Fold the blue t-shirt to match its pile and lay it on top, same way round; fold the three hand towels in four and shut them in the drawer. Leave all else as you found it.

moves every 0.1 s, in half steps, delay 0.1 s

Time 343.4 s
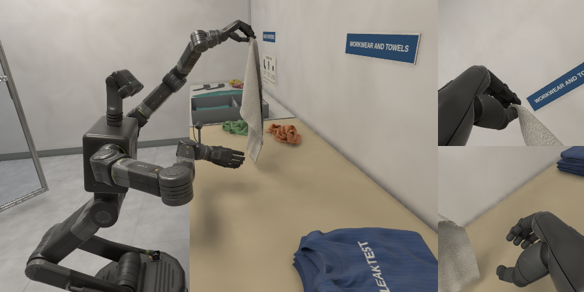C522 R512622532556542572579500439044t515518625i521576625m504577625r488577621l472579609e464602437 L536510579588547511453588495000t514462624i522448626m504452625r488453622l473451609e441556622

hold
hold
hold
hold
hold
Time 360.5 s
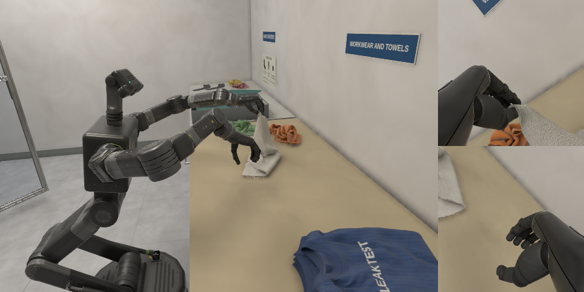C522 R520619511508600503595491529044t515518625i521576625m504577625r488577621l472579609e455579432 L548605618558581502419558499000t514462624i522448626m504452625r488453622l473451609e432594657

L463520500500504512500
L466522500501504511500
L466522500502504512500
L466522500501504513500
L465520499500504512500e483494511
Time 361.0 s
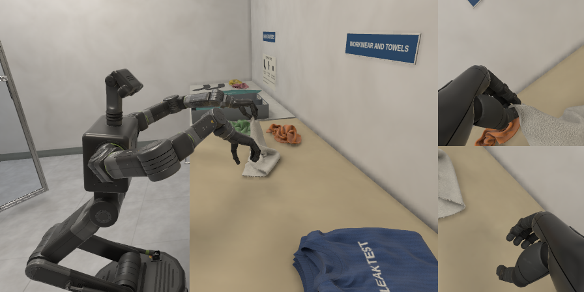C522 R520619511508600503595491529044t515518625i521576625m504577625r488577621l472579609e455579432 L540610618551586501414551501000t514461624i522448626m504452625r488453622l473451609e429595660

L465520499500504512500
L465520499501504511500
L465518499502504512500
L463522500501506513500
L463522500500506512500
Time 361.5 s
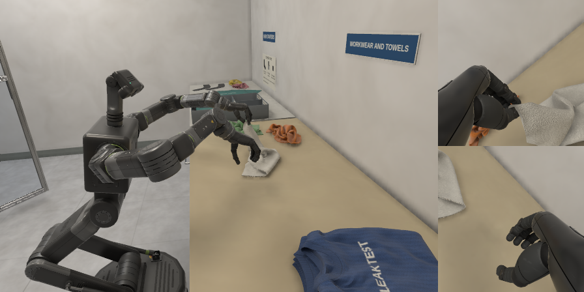C522 R520619511508600503595491529044t515518625i521576625m504577625r488577621l472579609e456579432 L531617618541591499409541505000t514462624i522448626m504452625r488453622l473451609e423595664

L466522500500504512500
L465522499501504513500
L466520500502504512500
L465520499501504511500
L465522499500504512500
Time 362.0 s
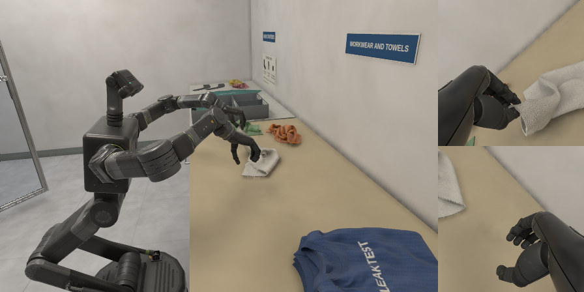C522 R520619511508600503595491529044t515518625i521576625m504577625r488577621l472579609e456579432 L522623618531595498405531509000t514462624i522448626m504452625r488453622l473451609e419596666

L465522499500504512500
L465522499502504512500
L465520499502504512500
L466520500500504512500e485496506
L468520499500504512500
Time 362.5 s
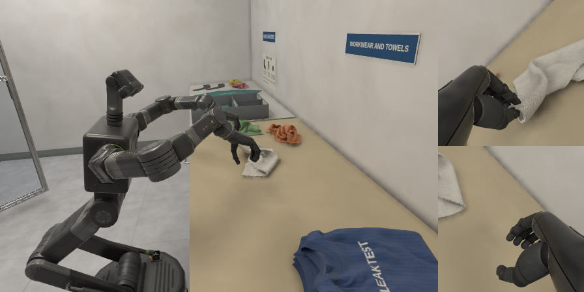C522 R520619511508600503595491529044t515518625i521576625m504577625r488577621l472579609e456579432 L513629618521598498403521512000t514462624i522448626m504452625r488453622l473451609e415597668

L477512499
hold
hold
hold
hold
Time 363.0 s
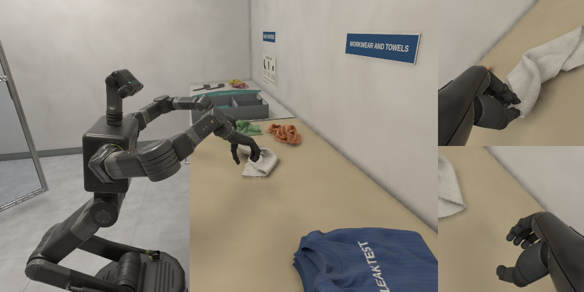C522 R520619511508600503595491529044t515518625i521576625m504577625r488577621l472579609e456579432 L509632618517599498402517513000t514462624i522448626m504452625r488453622l473451609e413597669

hold
R499512523498496501500t500502500i500499500m500499500r500499500l500498500
R503526546498494501500i500500501r500496500l500496500
R505534563499492503500t500511498i500495499m500497499 L500498500
R505534563501494502500t500502500i500498500m500498500r500499500
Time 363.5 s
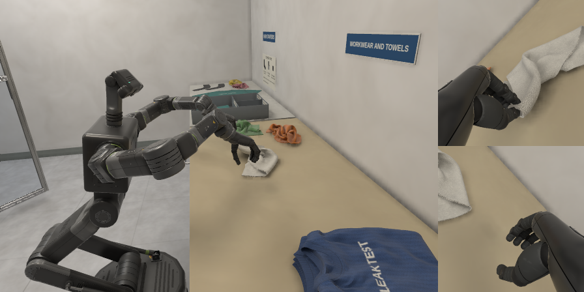C522 R521624519507600502594493532039t515521624i521574626m504575625r488574621l472576609e460580438 L509632618517598498402517513000t514462624i522448626m504452625r488453622l473451609e413596669

R504532562501494502500t500506499i500496499r500499500e532504546
R503532560500492500500t501514497i500492499m500496500e529502548
R503532560498492501500t500501500i500499500m500499500
R503532560500492500500t499493501i500502501m500499500
R505534559501494502500
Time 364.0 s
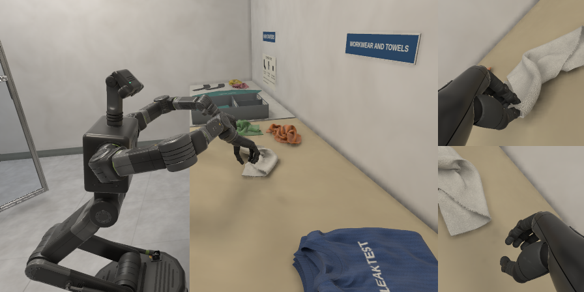C522 R522633535506600502592494539029t515527624i521570625m504572625r488573621l472575609e468582450 L509632618517598498402517513000t514462624i522448626m504452625r488453622l473451609e413597669

R505534559501494502500
R503532560500492500500i500501500
R503532560500492500500
R503532560500492500500e520514557
R503532560500492500500e518516558
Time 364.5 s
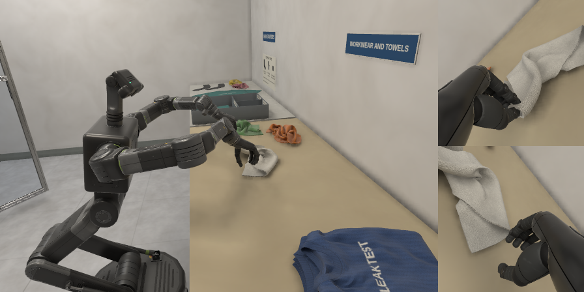C522 R524642551504600502589496545036t514521624i521572625m504572625r488573621l472575609e474586464 L509632618517598498402517513000t514462624i522448626m504452625r488453622l473451609e413597669

R505532559498494501500e516520558
R505530554501494502500e513518557
R503518535e507514533
R500506512500498500500
hold
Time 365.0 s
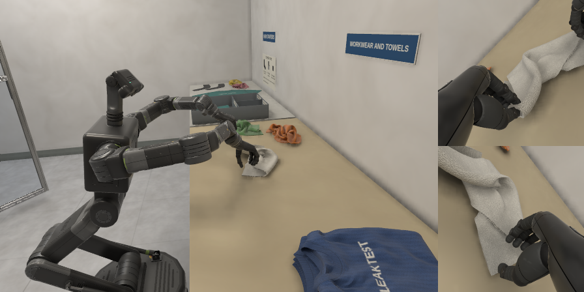C522 R525648562503600502587497548036t514521624i521572625m504572625r488573621l472575609e476590474 L509632618517598497402517513000t514462624i522448626m504452625r488453622l473451609e413597669

R498496496
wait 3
R498498496
hold
hold
R498496496
hold
hold
R499508498
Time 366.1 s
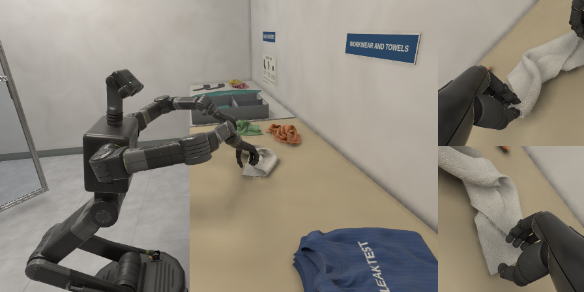C522 R525648562503600501587497548036t514521624i521572625m504572625r488573621l472575609e476589474 L509632618517598497402517513000t514462624i522448626m504452625r488453622l473451609e413597669

R499520498
R499528498
R499526498
R501524497
R502524499
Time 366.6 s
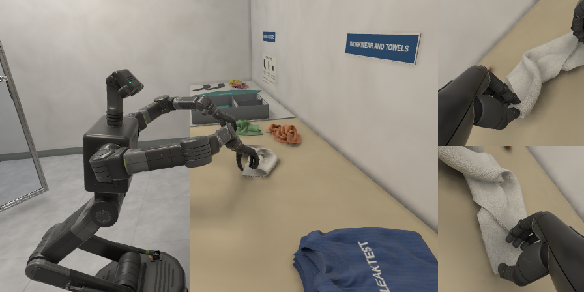C522 R525654562503600501587497548036t514521624i521572625m504572625r488573621l472575609e477593474 L509632618517598497402517513000t514462624i522448626m504452625r488453622l473451609e413597669

R500526500
R499524498
R499512498
hold
hold
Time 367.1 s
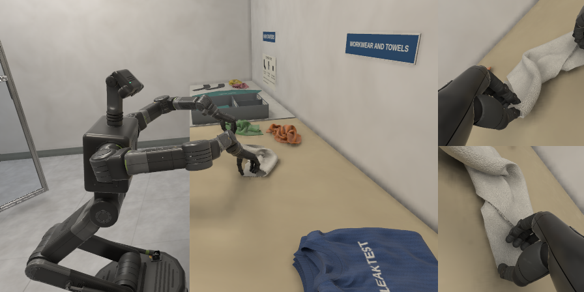C522 R525658562503600502587497548037t514521624i521572625m504572625r488573621l472575609e477596475 L509632618517598497402517513000t514462624i522448626m504452625r488453622l473451609e413597669

Rt501501500
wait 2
R500504500t501505500i500495500m500496500r500495500l500495500
R503504501e500500504
R504504500i500495500m500496500r500495500l500495500e500498504
R504504500t500504500i500495500m500496500r500495500l500495500
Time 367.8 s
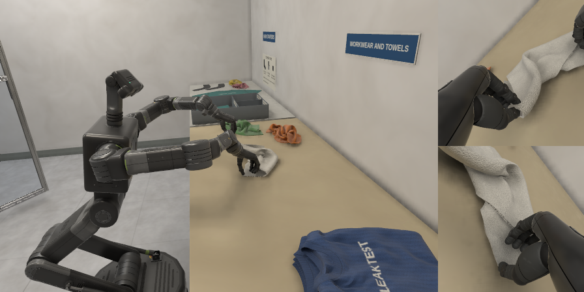C522 R526658562503600502587497549029t515524624i521568625m504568625r488568621l472570609e477595476 L509632618517598497402517513000t514462624i522448626m504452625r488453622l473451609e413597669

R505502502t500504500i500495500m500496500r500495500l500495500
R505502502i500494500m500496500r500495500l500495500
R505504502t500504500i500494500m500496500r500495500l500495500
R504504500t500504500i500494500m500496501r500495500l500495500
R504504500t500505500i500494500m500496501r500495500l501495500
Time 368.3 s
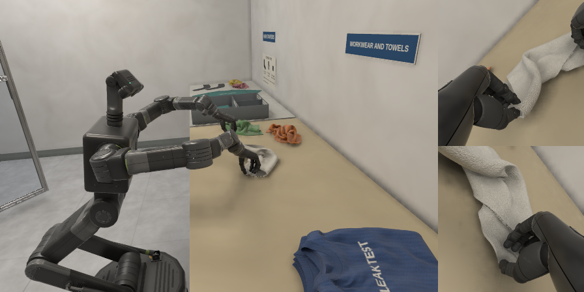C522 R528658563503600501587497548017t515528624i521559626m504561625r488560622l472562609e477595477 L509632618517598497402517513000t514462624i522448626m504452625r488453622l473451609e413597669

R505504502t500505500i500494500m500496500r500495500l501495500
R505504502t500505500i500493500m500495500r500495500l500495500
R505504502t500505500i500493499m500495500r500495500l500495500
R504504500t500505500i500493498m500496500r500495500l500495500
R503504501t500506500m500495500r500495500l500495500
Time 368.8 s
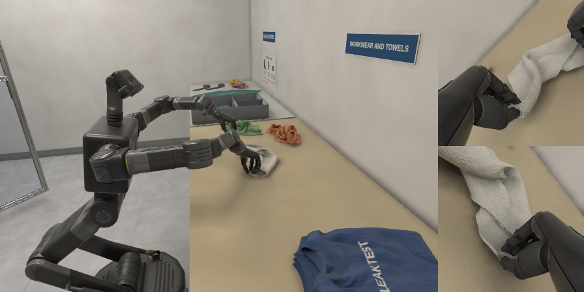C522 R529658564503600502587497548005t515533625i521551626m504554625r488553622l472554609e478596478 L509632618517598497402517513000t514462624i522448626m504452625r488453622l473451609e413597669

R502504499t500502499m500495500r500495500l500495500
Rm500495500r500496500
Rt501506499i499499500m500499500
Rt502520495i499494498m500497498
Rt504532488i498487494m501494496
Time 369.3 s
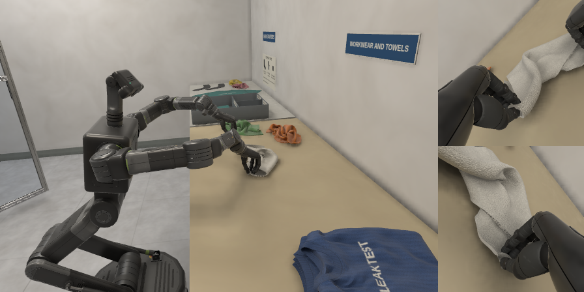C522 R530658564503600502587497549002t514533625i521550626m504551626r488547622l472549609e478596479 L509632618517598497402517513000t514462624i522448626m504452625r488453622l473451609e413597669

Rt505540480i498480490m501490494
Rt506539481
hold
hold
R496490493
R493478488
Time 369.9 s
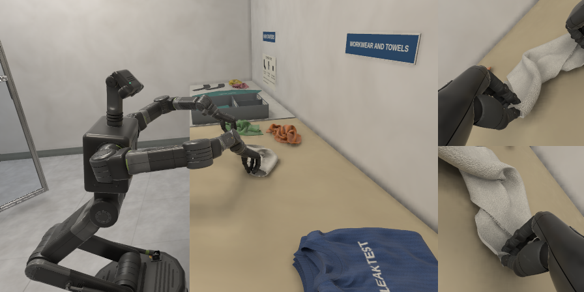C522 R530658564503600502587497548000t514536625i521550626m504552626r488547622l472549609e478596478 L509632618517598497402517513000t514462624i522448626m504452625r488453622l473451609e413597669

R491468484
R490464482
R491462484
R492466486e494480485
R495478491e496486493
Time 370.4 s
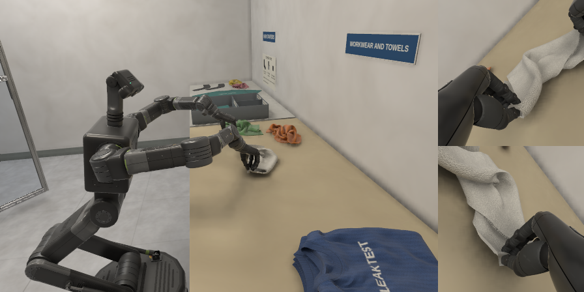C522 R528651561503600502587497548000t514536625i521551626m504552626r488547622l472549609e477591474 L509632618517598497402517513000t514462624i522448626m504452625r488453622l473451609e413597669

R497490495e498494496
Re500502500
hold
hold
hold
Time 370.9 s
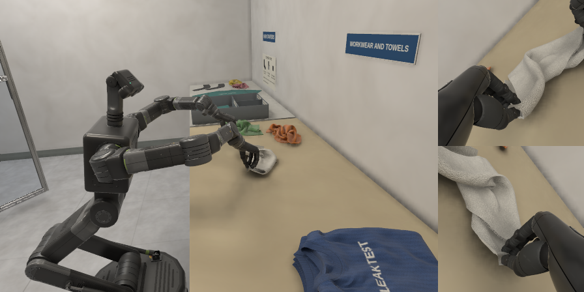C522 R528649560503600502587497548000t514536625i521551626m504552626r488547622l472549609e476591474 L509632618517598497402517513000t514462624i522448626m504452625r488453622l473451609e413597669

R486480487503498496500 L497482504501504497500
R476462477503496494500 L496468509499506494500
R470450471505494493500 L495456512498508492500
R468452472505494493500 L493458513499508494500
R469452473505494493500e484474459 L496460514499506494500
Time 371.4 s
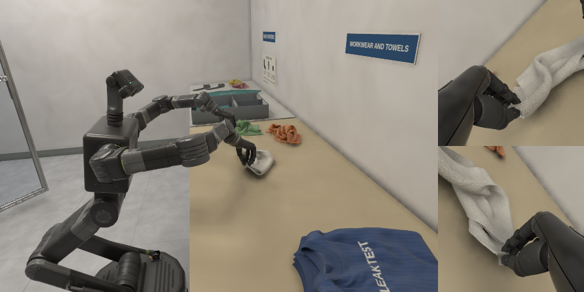C522 R523641556508600505585491551000t514536625i521551626m504552626r488547622l472549609e474587465 L509625621521598496404522518000t514462624i522448626m504452625r488453622l473451609e410596670

R472452474505494493500 L496460514499506494500
R471454472505494493500 L496460514499506494500
R471454472505494493500 L495460512499508494500
R471452472505494493500 L497458511498508492500
R469452473505494493500 L495458512498508492500
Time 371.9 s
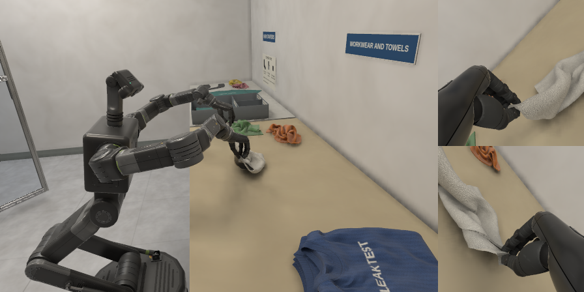C522 R516629549514598510582483555000t514536625i521551626m504552626r488547622l472549609e469582454 L508615624527596493407527523000t514462624i522448626m504452625r488453622l473451609e407596671

R469454473505494493500 L496460514498506492500
R471454472505494493500 L495458512499506494500e492490502
R470454471505494493500e474482462 L495458512499506494500e494492501
R470454471505494493500 L495460512499508494500e492494502
R470458475504496495500 L491468512499508494500
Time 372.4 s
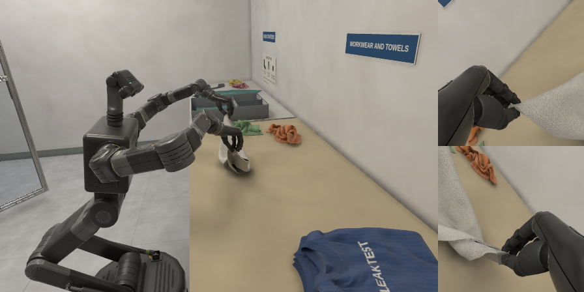C522 R509618543521597515577474558000t515536625i521551626m504552626r488547622l472549609e463578443 L508605628532594490410533529000t514462624i522448626m504452625r488453622l473451609e404594672

R471464477504498495500 L486474512499506494500
R471466477504498495500 L483476511497506495500
R471468477504498495500 L483476511498508496500
R471468477504498495500 L483478511498508496500
R471466477504498495500 L483478511498506496500
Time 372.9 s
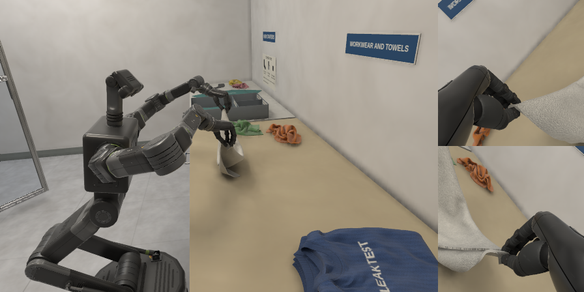C522 R502610538524595519575469558000t515537625i521551626m504552626r488547622l472549609e457577436 L505600631535593486414538534000t514462624i522448626m504452625r488453622l473451609e401595673

R470466478504498495500 L483478511498506496500
R470468478504496495500 L481478511498506496500
R471468477504496495500 L482478512498508496500
R471468477504498495500 L483478511498508496500
R471468477504498495500 L483478511498508496500
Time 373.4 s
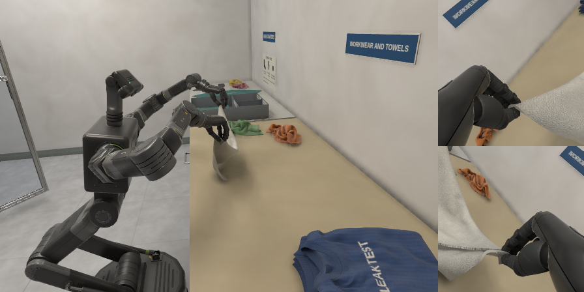C522 R495602532528593523572463559000t515537625i521551626m504553626r488547622l472549609e451577429 L501595634537591482417541538000t514462624i522448626m504452625r488453622l473451609e397595674

R471466477504498495500 L483478511498506496500
R471466477504498495500e471494477 L482476512499506494500
R471466477503498494500 L482476510499506494500
R470468478503498494500 L483478511498506496500
R471468477504498495500 L483478511498508496500
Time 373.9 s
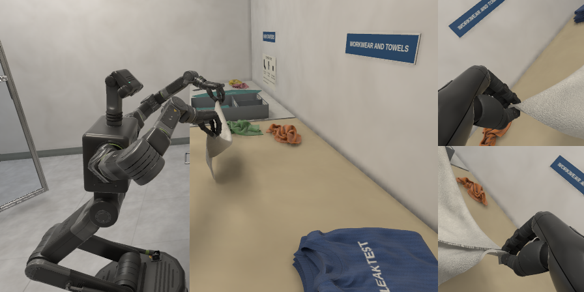C522 R489593527532591527569458558000t515537625i521552626m504553626r488547622l472549609e444576423 L497590638540589479421545541000t514462624i522448626m504452625r488453622l473451609e394596674

R472468479504498495500 L483478511498508496500
R471468477504496495500 L483478511498506496500
R470468478504496495500 L482478512498506496500
R470468478504498495500 L482476512498508496500
R470468478504498495500 L483478511498508496500
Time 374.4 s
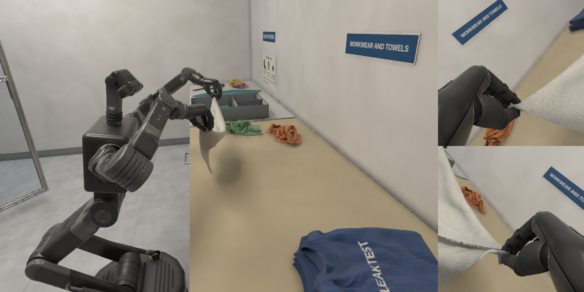C522 R482586522535588531566453558000t515537625i521552626m504553626r488547622l472549609e438578417 L493585641541588475425548545000t514461624i522448626m504452625r488453622l473451609e392596674

R474468478504498495500 L485478510498506496500
R483480486 L489484506
R492490493 L494492501
hold
hold
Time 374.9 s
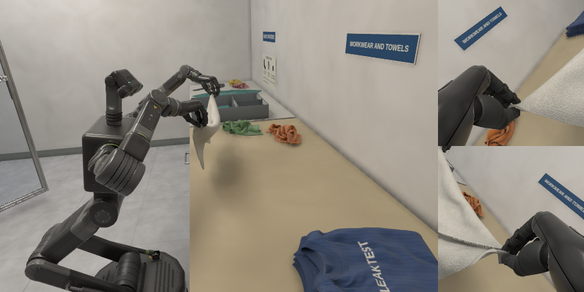C522 R478582520537587533565450558000t515537625i521552626m504553626r488547622l472549609e435579415 L491582642542587473427550547000t514461624i522448626m504452625r488453622l473451609e392596675

hold
hold
hold
hold
hold
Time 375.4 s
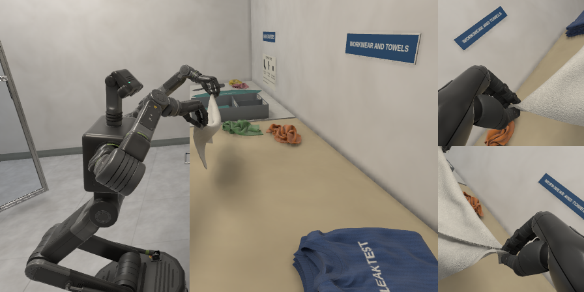C522 R478582520537587533565450558000t515537625i521552626m504553626r488547622l472549609e435579415 L491582642542587473427550547000t514461624i522448626m504452625r488453622l473451609e392596675

hold
hold
hold
hold
hold
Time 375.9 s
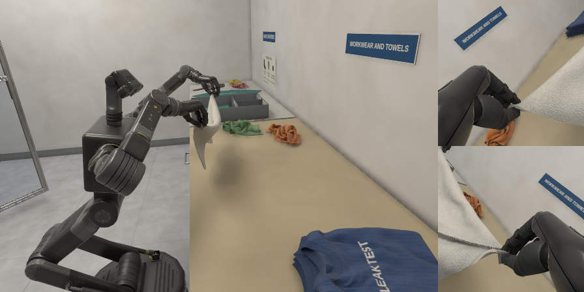C522 R478582520537587533565450558000t515537625i521552626m504553626r488547622l472549609e435579415 L491582642542587473427550547000t514461624i522448626m504452625r488453622l473451609e392596675

hold
hold
hold
hold
hold
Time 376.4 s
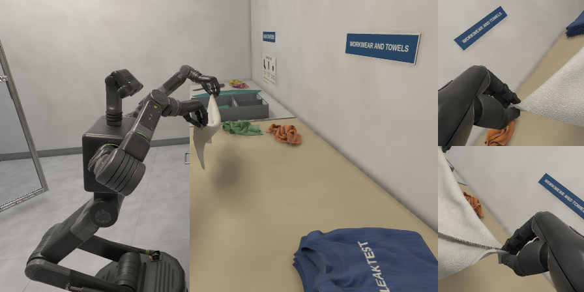C522 R478582520537587533565450558000t515537625i521552626m504553626r488547622l472549609e435579415 L491582642542587473427550547000t514461624i522448626m504452625r488453622l473451609e392596675

R499516498 L501516497
R501536497 L501534497
R503548496 L501548497
R503546496 L503546496
R502546499e496516493 L504546498
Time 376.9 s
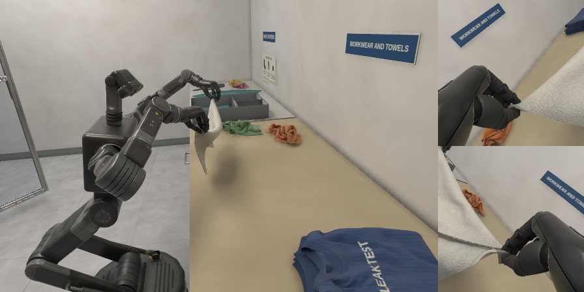C522 R479590520537587533565450558000t515537625i521552626m504553626r488547622l472549609e435583414 L492591642541587473427550547000t514461624i522448626m504452625r488453622l473451609e389599675

R504546498e493514492 L504544498
R514538497 L512536498
R525530495 L523528496
R531522494498500501500 L532522496503500501500
R533522493 L533522493
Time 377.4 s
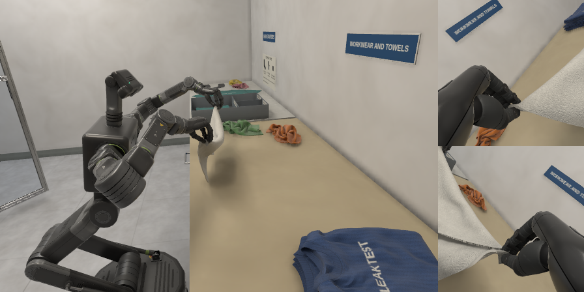C522 R484600519536587533565451558000t515537625i521552626m504553626r488547622l472549609e435586413 L496600642541587473427549547000t514461624i522448626m504452625r488453622l473451609e390600675

R531522494498500501500 L531520494e524492498
R529522495 L529520495501500502500
R529522495498500501500 L529520495
R529522495 L529522495501500502500
R531522494 L532522496
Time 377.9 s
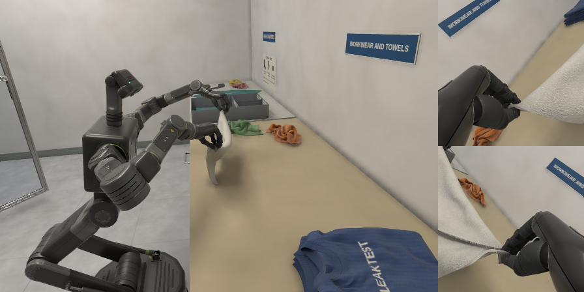C522 R492606518535588532566453559000t515537625i521552626m504553626r488547622l472549609e437589414 L505606641540588474426548548000t514461624i522448626m504452625r488453622l473451609e396600674

R531522494498500501500 L532522496503500501500
R536526494496500505500 L534526495
R538530495495500507500 L537530493
R541534496493500508500 L540534494501500502500
R541534496493500508500 L542534493
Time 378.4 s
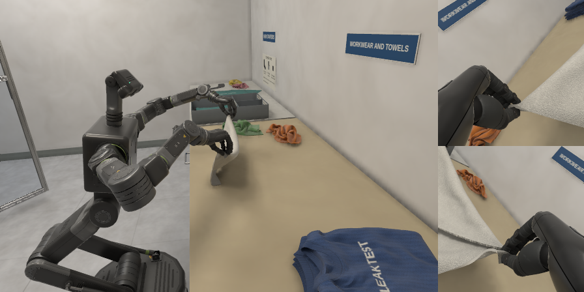C522 R502614517531591528567458561000t515537625i521552626m504553626r488547622l472549609e441590416 L514614640539589475426546548000t514461624i522448626m504452625r488453622l473451609e404601672

R541534496492500507500e522498515 L540532494
R540534494492500507500e520494516 L540534494
R540532494492500507500 L538532495503500501500
R540534494493500508500 L540534494
R543534495493500508500 L540534494
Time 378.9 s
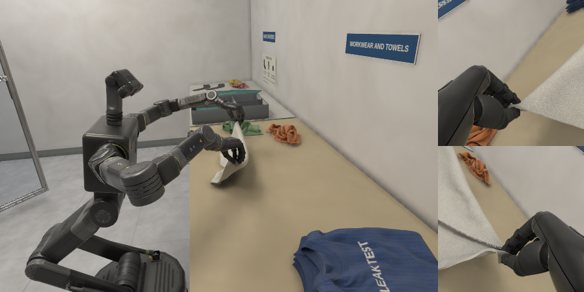C522 R512623516524594522570467563000t515537625i521552626m504553626r488547622l472549609e447590420 L525623639538589476425545549000t514461624i522448626m504452625r488453622l473451609e414603669

R543534495493500508500 L540534494
R541532496493500508500 L540532494501500502500
R540534494492502507500 L540532494
R542534493492502507500 L539532492e544508476
R541534496493500508500 L540534494
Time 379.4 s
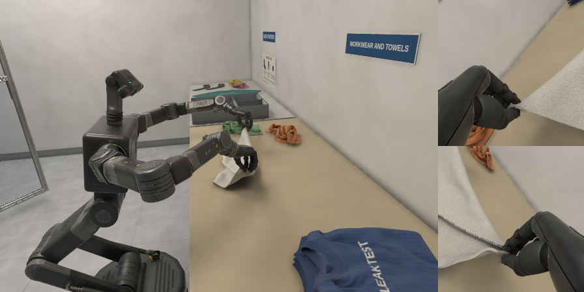C522 R523633515517597516572477565000t515537625i521551626m504553626r488547622l472549609e454591426 L536633638536590476425544549000t514461624i522448626m504452625r488453622l473451609e425606664

R541534496493500508500e528500530 L540534494
R541532496492500507500 L540534494501498502500
R541532496492500507500 L540532494
R541534496493500508500 L540534494503500501500
R543534495493500508500 L540534494
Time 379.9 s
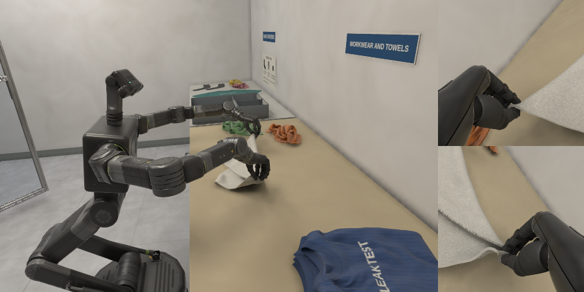C522 R534642514510599510574486566000t515537625i521551626m504552626r488547622l472549609e461593434 L547642637536590476424543549000t514461624i522448626m504452625r488453622l473451609e436610655

R538532495492500507500 L538532495
R523520496 L522518495
R506504499498500501500 L507504496
hold
hold
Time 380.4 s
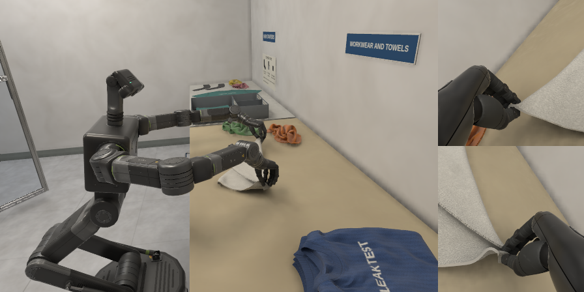C522 R540647513506600506574491567000t515537625i521551626m504552626r488547622l472549609e464595438 L552647636536590477424543550000t514461624i522448626m504452625r488453622l473451609e442612649

hold
hold
R500500500
hold
R499498498
R499498498
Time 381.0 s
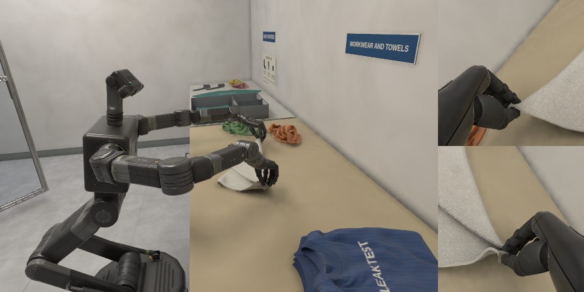C522 R540647513506600506574491567000t515537625i521551626m504552626r488547622l472549609e464595438 L552647636536590477424543550000t514461624i522448626m504452625r488453622l473451609e442613649

hold
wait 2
R512502498 L507500496498498496500
R525504495501500497500 L515502494496496493500
R533508493503500496500 L521506493494494489500
R533506493 L521504493494494489500
